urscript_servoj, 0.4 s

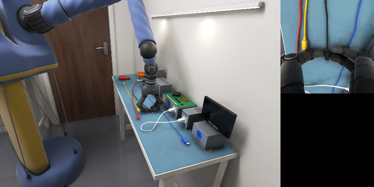R joints 120 44 116 103 39 11 158, 248 -903 4, -1 0 -100, 82 -58 0, 21, tips 0 -23 158, 15 21 160, -15 21 160. Torso joints 721. Base. Camera -471 -1287 491, 77 48 -42, 53 -85 0
servoj([2.0948, 0.7692, 2.0308, 1.7968, 0.6768, 0.1878, 2.7597])
rq_move(219)
set_thumb([0.000, -0.023, 0.158])
set_index([0.015, 0.021, 0.160])
set_middle([-0.015, 0.021, 0.160])
set_torso([0.721])
set_base([0.000, 0.000, 0.0000])

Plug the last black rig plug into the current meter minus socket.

servoj([2.0907, 0.7752, 2.0361, 1.7916, 0.6765, 0.1905, 2.7569])
set_base([0.000, 0.000, -0.0001])
